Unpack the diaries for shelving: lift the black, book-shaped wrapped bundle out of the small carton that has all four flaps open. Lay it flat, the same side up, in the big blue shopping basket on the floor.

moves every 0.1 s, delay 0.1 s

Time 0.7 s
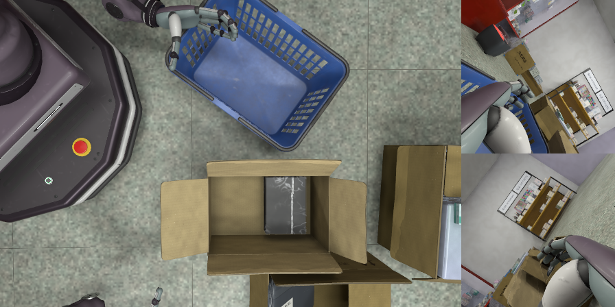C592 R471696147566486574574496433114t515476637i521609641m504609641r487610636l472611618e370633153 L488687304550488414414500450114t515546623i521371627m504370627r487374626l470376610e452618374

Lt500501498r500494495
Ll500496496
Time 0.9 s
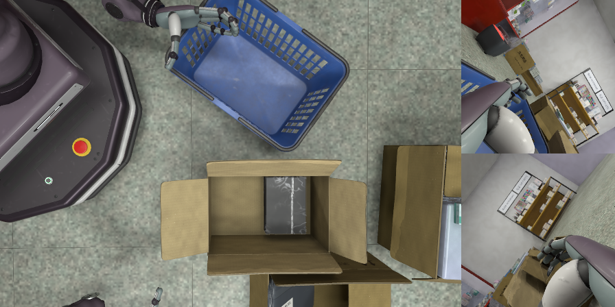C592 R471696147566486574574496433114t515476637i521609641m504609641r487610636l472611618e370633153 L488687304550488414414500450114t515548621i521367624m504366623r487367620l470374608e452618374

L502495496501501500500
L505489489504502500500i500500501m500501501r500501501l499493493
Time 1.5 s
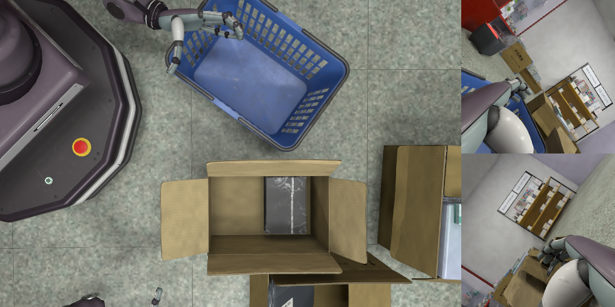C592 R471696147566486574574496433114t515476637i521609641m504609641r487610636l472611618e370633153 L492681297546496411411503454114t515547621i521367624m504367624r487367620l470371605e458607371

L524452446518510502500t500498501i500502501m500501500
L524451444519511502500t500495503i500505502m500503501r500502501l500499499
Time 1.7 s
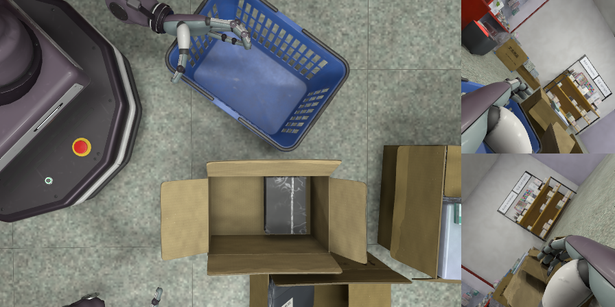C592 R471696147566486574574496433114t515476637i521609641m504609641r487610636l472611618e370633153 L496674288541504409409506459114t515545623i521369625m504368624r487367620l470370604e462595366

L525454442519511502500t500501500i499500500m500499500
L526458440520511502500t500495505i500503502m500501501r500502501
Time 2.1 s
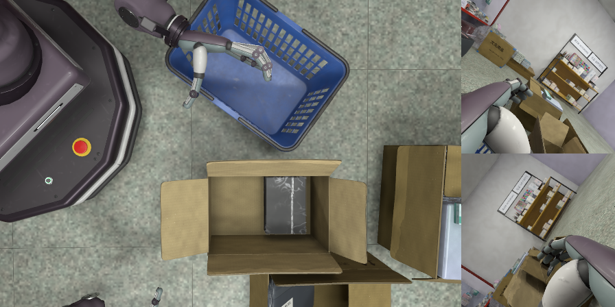C592 R471696147566486574574496433114t515476637i521609641m504609641r487610636l472611618e370633153 L504661270530525408405511472114t515542626i521371626m504369625r487369621l470370604e466572351

L530479432522512502500t500501499i500499500m500500501e503452451
L530486430523512502500t500494504i500504502m500503501r500501501e505464452
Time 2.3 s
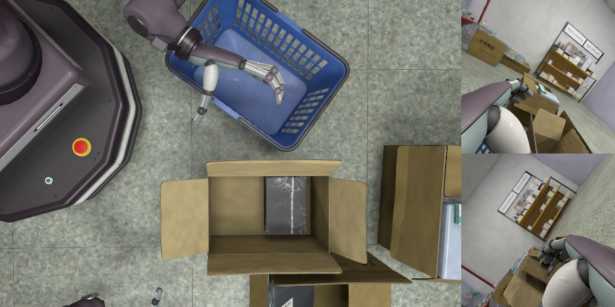C592 R471696147566486574574496433114t515476637i521609641m504609641r487610636l472611618e370633153 L508658259523536410403513481114t515539628i521373627m504370625r487370622l470372606e467563344

L531494430523512502500t500502498i500499500m500499500l500498498
L531500429523512502500t500493504i500504502m500502501r500502501l500498498
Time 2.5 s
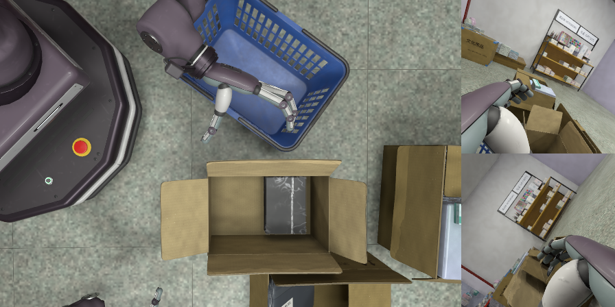C592 R471696147566486574574496433114t515476637i521609641m504609641r487610636l472611618e370633153 L513657248516548414402513489114t515538629i521374628m504371626r487370623l470374608e468559336

L531507430523511502500t500503498i500498499m500499500
L531513431524511502500t500493504i500504502m500503501r500502501e521502449
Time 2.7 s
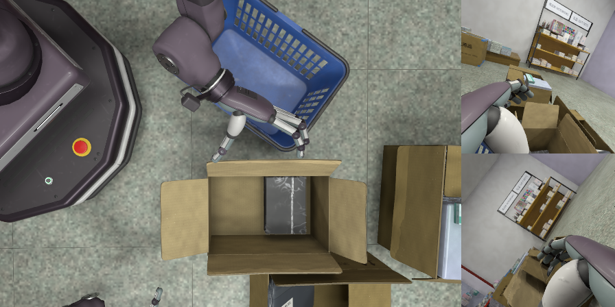C592 R471696147566486574574496433114t515476637i521609641m504609641r487610636l472611618e370633153 L518658237510558419401513497114t515537629i521374628m504371626r487371623l470374608e471557329

L530520433524510502500t500503498i500498499m500499500r500501501l500498498e523508443
L529528436524508502500t500494504i500503502m500502501r500501501e523511434
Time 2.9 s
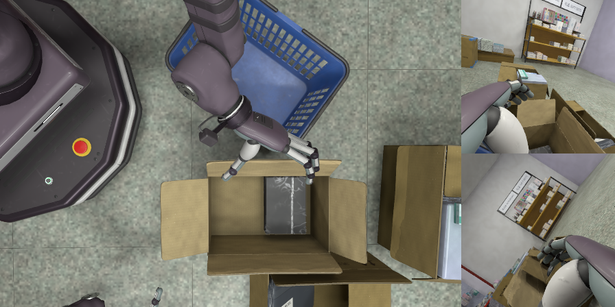C592 R471696147566486574574496433114t515476637i521609641m504609641r487610636l472611618e370633153 L523661227504568427401512505114t515536630i521375629m504372626r487372624l470375608e475559321

L526534444522506502500t500504498i500497499m500499500e517508422
L522537454520504501500t500495504i500503502m500502501e509505413
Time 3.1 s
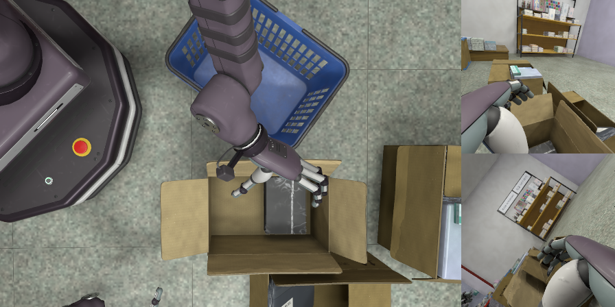C592 R471696147566486574574496433114t515476637i521609641m504609641r487610636l472611618e370633153 L527666217500577436401509511114t515535631i521375629m504372627r488373625l470375609e478560310

L520539462519503500500t500507496i500499501m500502503e500504408
L520544468518501500500t500499501i500502501m500501501e494509403
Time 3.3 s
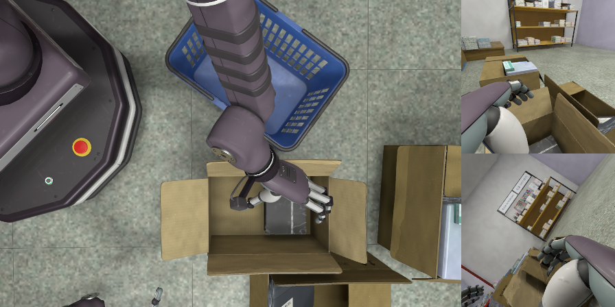C592 R471696147566486574574496433114t515476637i521609641m504609641r487610636l472611618e370633153 L530673210496583445401506515114t515534631i521375629m504372627r488373625l470375609e479561296

L520552471519499500500t500506495i500499500m500501502l500498498e489520399
L519559476519497499500e485530400
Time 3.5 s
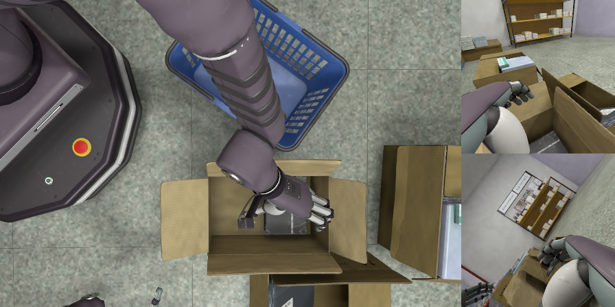C592 R471696147566486574574496433114t515476637i521609641m504609641r487610636l472611618e370633153 L533680205495588453401503516114t515537630i521375630m504373628r488373625l470375609e479564282

L517564481518496498500t500504497e482541405
L515566487516494497500e480549413
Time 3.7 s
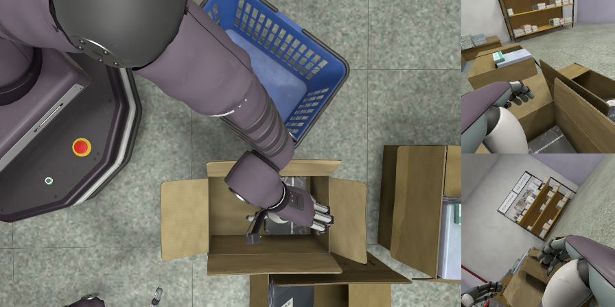C592 R471696147566486574574496433114t515476637i521609641m504609641r487610636l472611618e370633153 L536690202495592462401501515114t515540627i521375630m504374629r488373625l470376610e477569267

L513568492515494497500e478557422
L512569496514493497500
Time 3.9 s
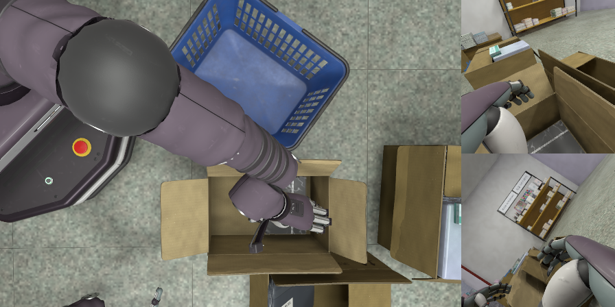C592 R471696147566486574574496433114t515476637i521609641m504609641r487610636l472611618e370633153 L538701200496595470401500512114t515541627i521375630m504374629r488373625l471376610e474577255

L511570498514493497500
L510569499513493497500
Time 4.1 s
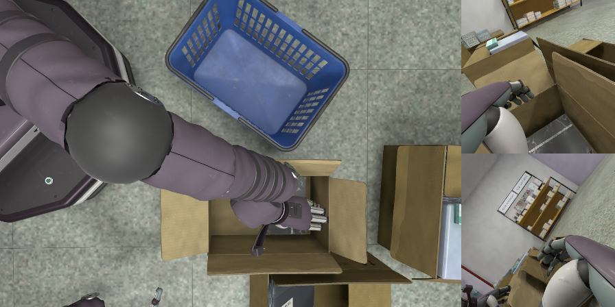C592 R471696147566486574574496433114t515476637i521609641m504609641r487610636l472611618e370633153 L540712199498597477400500509114t515541627i521375630m504374630r488373625l471376610e471587246

L509567499512493498500
L507557499510494498500e490567481
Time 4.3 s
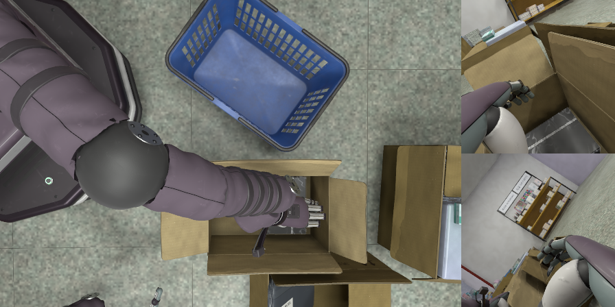C592 R471696147566486574574496433114t515476637i521609641m504609641r487610636l472611618e370633153 L542723199500599484400500505114t515541627i521375630m504374630r488373625l471376610e469599240

L505546500508496498500e495556493
L504530502505497498500
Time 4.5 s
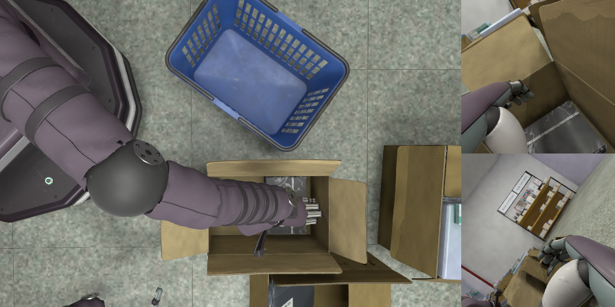C592 R471696147566486574574496433114t515476637i521609641m504609641r487610636l472611618e370633153 L543732199500599489400500502114t515541627i521375630m504374630r488373625l471376610e468608238

L502516502
hold
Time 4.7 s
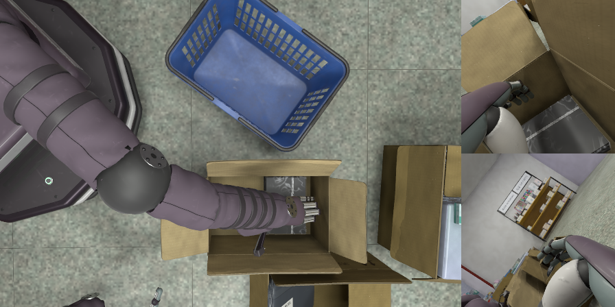C592 R471696147566486574574496433114t515476637i521609641m504609641r487610636l472611618e370633153 L544737199501600492400501500114t515541627i521375630m504374630r488373625l471376610e468613238

hold
hold
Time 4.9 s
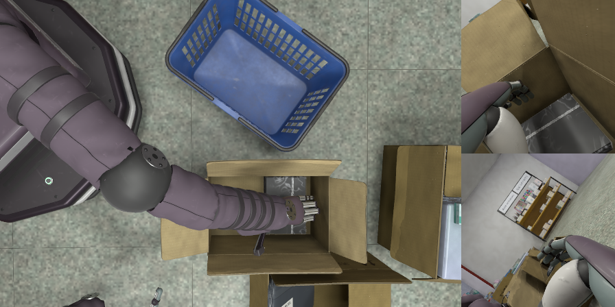C592 R471696147566486574574496433114t515476637i521609641m504609641r487610636l472611618e370633153 L544738200502600492400502500114t515541627i521375630m504374630r488373625l471376610e468613238

hold
hold
hold
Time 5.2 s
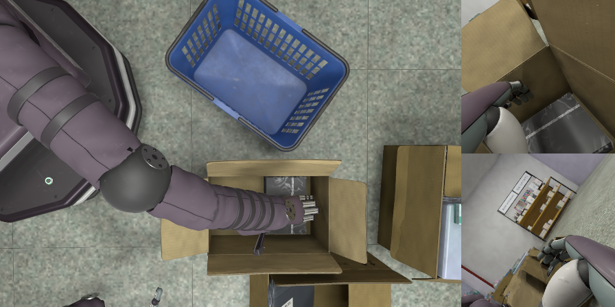C592 R471696147566486574574496433114t515476637i521609641m504609641r487610636l472611618e370633153 L544738200502600492400502500114t515541627i521375630m504374630r488373625l471376610e468613238

L501498501
hold
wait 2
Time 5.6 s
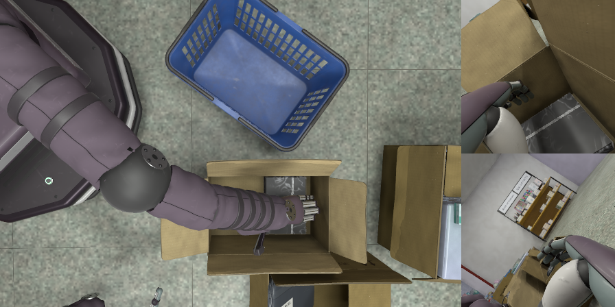C592 R471696147566486574574496433114t515476637i521609641m504609641r487610636l472611618e370633153 L544738200502600492400502500114t515541627i521375630m504374630r488373625l471376610e468613238

L502506500
L505513500501500500500
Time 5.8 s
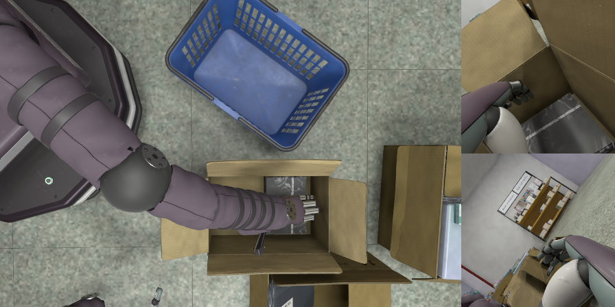C592 R471696147566486574574496433114t515476637i521609641m504609641r487610636l472611618e370633153 L544738200502600492400502500114t515541627i521375630m504374630r488373625l471376610e468614238

L507522500e509533514
L508527501e510540518
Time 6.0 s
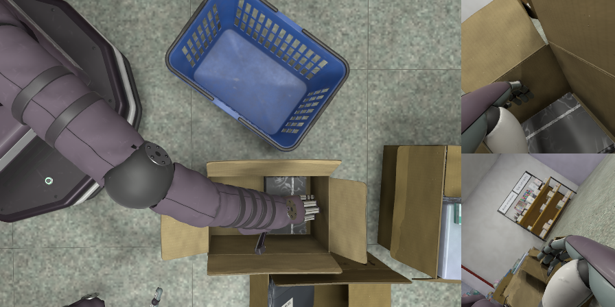C592 R471696147566486574574496433114t515476637i521609641m504609641r487610636l472611618e370633153 L545741200502600493400502500114t515541627i521375630m504374630r488373625l471376610e469618240

L508528501e509543520
L506528501e506543521
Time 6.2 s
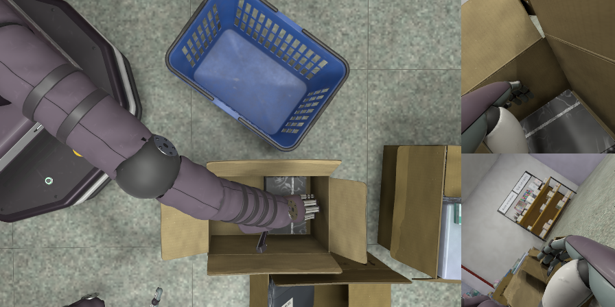C592 R471696147566486574574496433114t515476637i521609641m504609641r487610636l472611618e370633153 L547746200501600494400501500114t515541627i521375630m504374630r488373625l471376610e471624243

L503526500e503541520
L502524501e500540519
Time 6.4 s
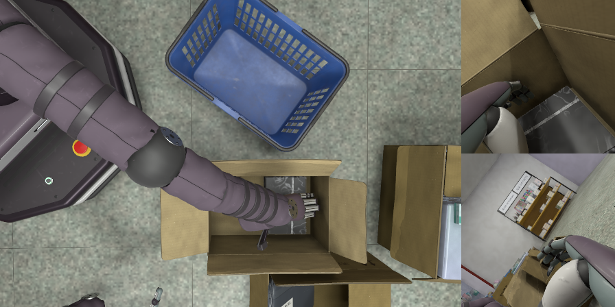C592 R471696147566486574574496433114t515476637i521609641m504609641r487610636l472611618e370633153 L547752200501600494400501500114t515541627i521375630m504374630r488373625l471376610e471631247

L501521500e498538518
L501517501e497534516
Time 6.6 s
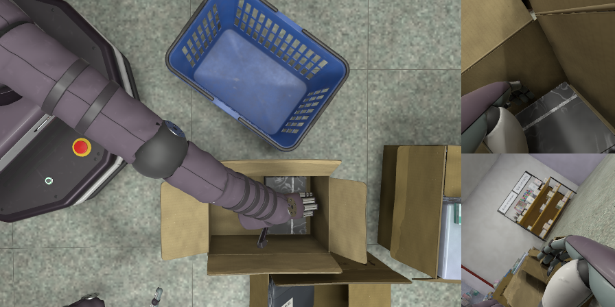C592 R471696147566486574574496433114t515476637i521609641m504609641r487610636l472611618e370633153 L548754200501600494400501500114t515541627i521375630m504374630r488373625l471376610e471637249

L500511501e498525511
hold
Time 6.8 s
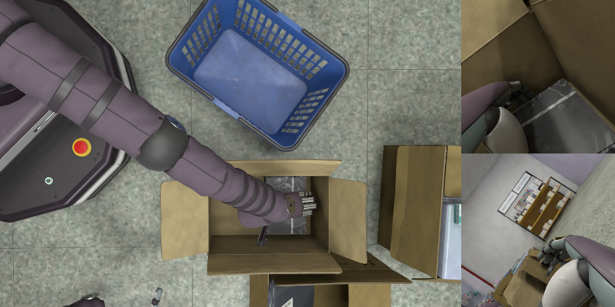C592 R471696147566486574574496433114t515476637i521609641m504609641r487610636l472611618e370633153 L548757200501600494400501500114t515541627i521375630m504374630r488373625l471376610e471641252

hold
Lt500496504i500504504m500505504r500505504l501510507
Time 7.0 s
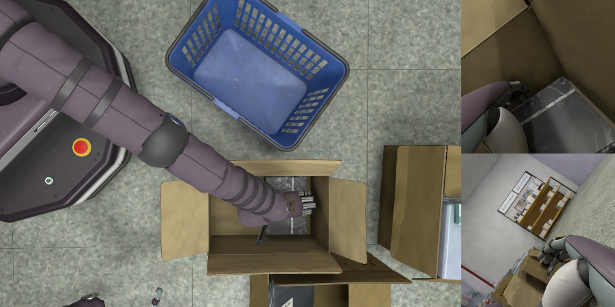C592 R471696147566486574574496433114t515476637i521609641m504609641r487610636l472611618e370633153 L548757200502600494400502500114t515541627i521375630m504374630r488373625l471376610e471642252

Lt500495504i500504503l502515510
Li500504504m500505504r500505504
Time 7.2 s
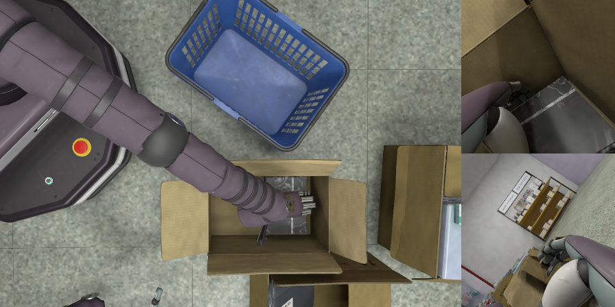C592 R471696147566486574574496433114t515476637i521609641m504609641r487610636l472611618e370633153 L548757200502600494400502500114t515538630i521377632m504377633r488377628l472385616e471642252

L499499500t500497502i500505504m500505504r500505504l501507504
Li500505503m500506503r500505503
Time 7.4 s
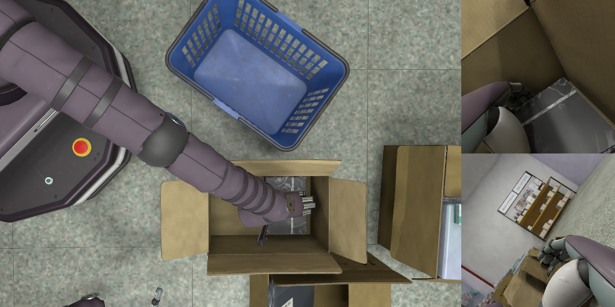C592 R471696147566486574574496433114t515476637i521609641m504609641r487610636l472611618e370633153 L548757200502600494400502500114t515536631i521379634m504379634r488379630l472389618e471642252

Lt500497502m500501500r500506503
Lt500496502i500501500r500501500l500504502
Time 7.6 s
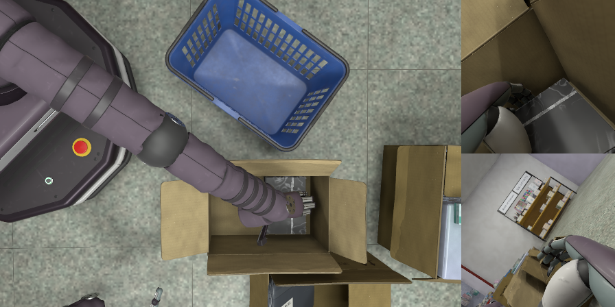C592 R471696147566486574574496433114t515476637i521609641m504609641r487610636l472611618e370633153 L548757200503600494400503500114t515534632i521381635m504381636r488381631l472390619e471642252

Lt500496502l500504502
Lt500496502
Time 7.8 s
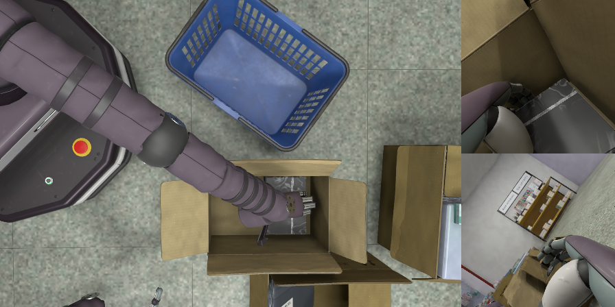C592 R471696147566486574574496433114t515476637i521609641m504609641r487610636l472611618e370633153 L548757200503600494400503500114t515531634i521380635m504380634r487380631l472390619e471642252

Lt500496502l500502501
Lt500494503i500506502m500503501r500502501l500495497
Lt500480507i500515504m500508502r500504501
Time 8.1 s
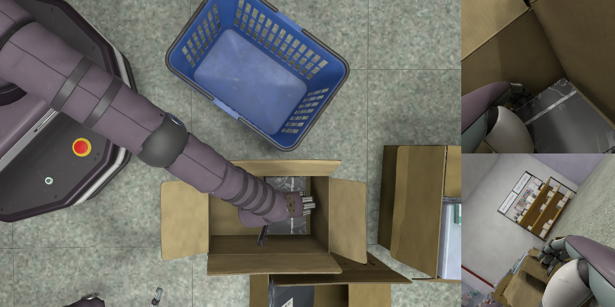C592 R471696147566486574574496433114t515476637i521609641m504609641r487610636l472611618e370633153 L548757200502600494400502500114t515530634i521380635m504380634r487380631l472389618e471642252

Lt500465509i500523505m500512502r500507502l500497498
Lt501460509i500525505m500513502r500508502l500499499
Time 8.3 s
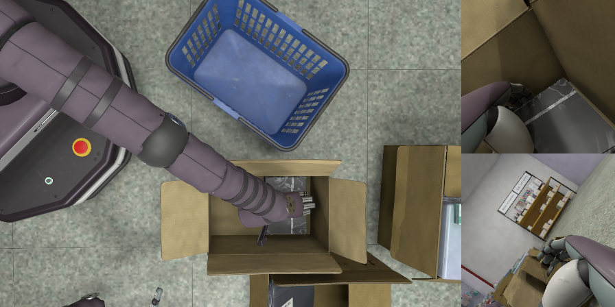C592 R471696147566486574574496433114t515476637i521609641m504609641r487610636l472611618e370633153 L548757200502600494400502500114t515527636i521381635m504381635r487381631l472386616e471642252

Lt501461508i500526505m500515502l500501500
Li499527505
L498500500r501509502
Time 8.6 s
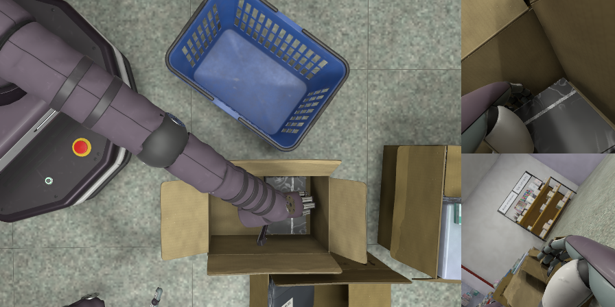C592 R471696147566486574574496433114t515476637i521609641m504609641r487610636l472611618e370633153 L548757200502600493400502500114t515526636i521381635m504381635r487381631l472387616e471642252

L497492500t500464507
L496482500
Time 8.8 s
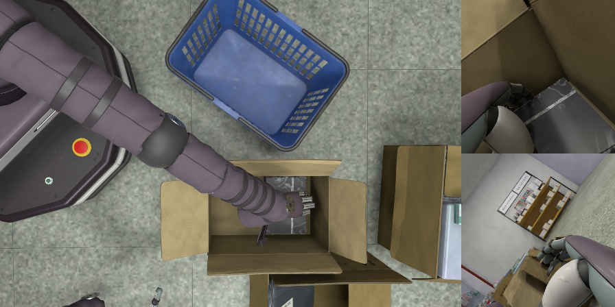C592 R471696147566486574574496433114t515476637i521609641m504609641r487610636l472611618e370633153 L548757200502600494400502500114t516525636i520381635m504381635r487381631l472387616e471641252

L495467500
L496452499
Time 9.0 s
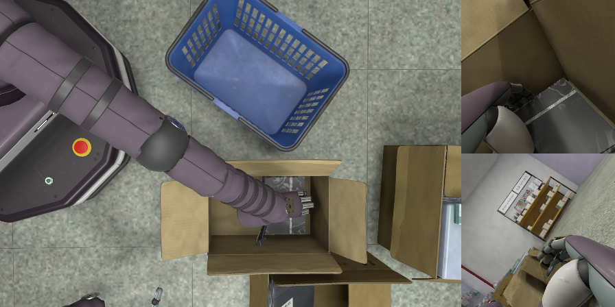C592 R471696147566486574574496433114t515476637i521609641m504609641r487610636l472611618e370633153 L547753200502600493400502500114t516526635i520382636m504382635r487382631l472387616e472635249

L496448499
L496456500500499500500
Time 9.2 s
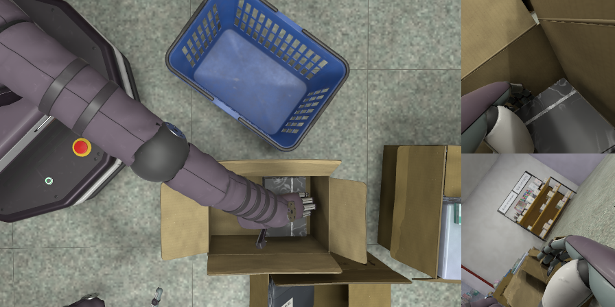C592 R471696147566486574574496433114t515476637i521609641m504609641r487610636l472611618e370633153 L546746200502600493400502500114t516526635i520382636m504382635r487382631l472387616e472624245

L497471501
L498483500
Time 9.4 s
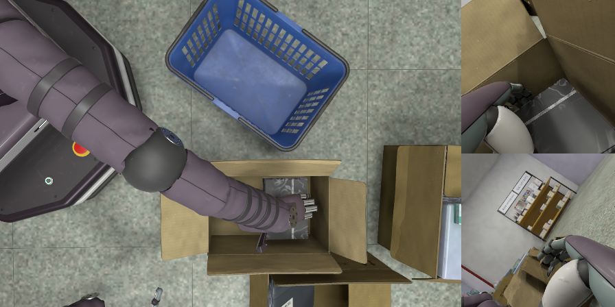C592 R471696147566486574574496433114t515476637i521609641m504609641r487610636l472611618e370633153 L546741200502600493400502499114t516526635i520382636m504382635r487382631l472387616e472618244

hold
Lt498464508i500526505m501514502
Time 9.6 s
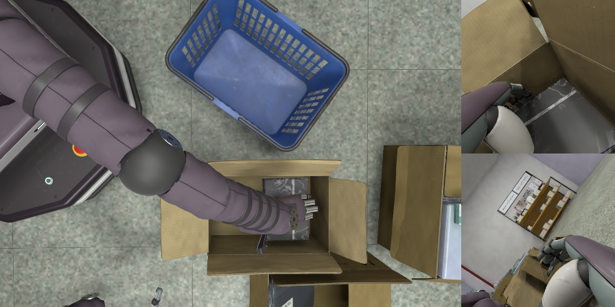C592 R471696147566486574574496433114t515476637i521609641m504609641r487610636l472611618e370633153 L545740200502600493400502499114t516526635i520382636m504382635r487382631l472387616e472617243

hold
hold
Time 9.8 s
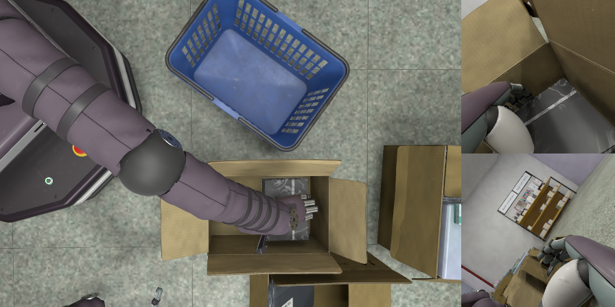C592 R471696147566486574574496433114t515476637i521609641m504609641r487610636l472611618e370633153 L545740200502600493400502499114t516527635i521382636m504382635r488382631l472387616e472617243

L500486500
L498474500500501499500
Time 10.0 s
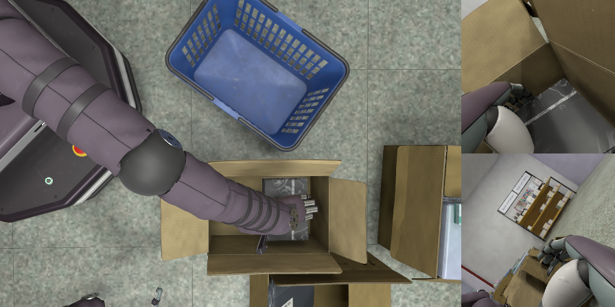C592 R471696147566486574574496433114t515476637i521609641m504609641r487610636l472611618e370633153 L545740200502600493400502499114t515527635i521382636m504382636r488382631l472387616e472616243

L496457500e495458491
L494443500e493444493
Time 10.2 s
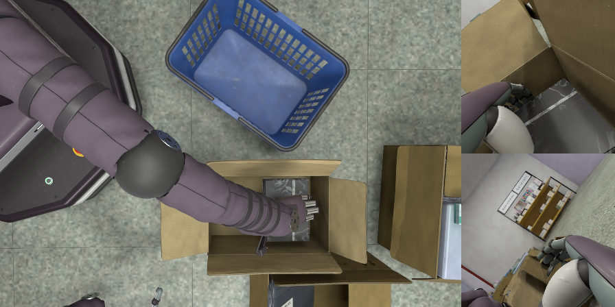C592 R471696147566486574574496433114t515476637i521609641m504609641r487610636l472611618e370633153 L545734200502600493400502500114t515527635i521382636m504382636r488382631l472387616e471610242

L493432500e493436498
L493425500500500500500e492433502
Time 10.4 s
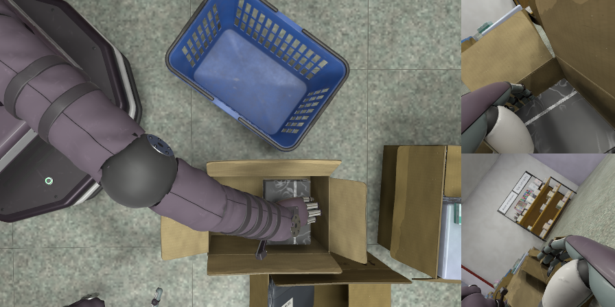C592 R471696147566486574574496433114t515476637i521609641m504609641r487610636l472611618e370633153 L544725200503600493400503500114t515527635i521382636m504382636r488382631l472387616e470601241

L491422501498500499500
L491421501495500498500
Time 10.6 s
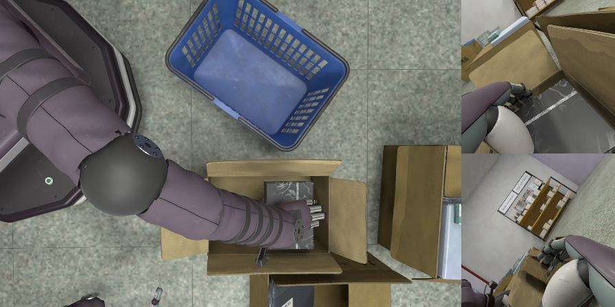C592 R471696147566486574574496433114t515476637i521609641m504609641r487610636l472611618e370633153 L543713200503600492400503500114t515527635i521382636m504382636r488382631l472387616e468590241

L490421504491500496500
L490422507488501495500
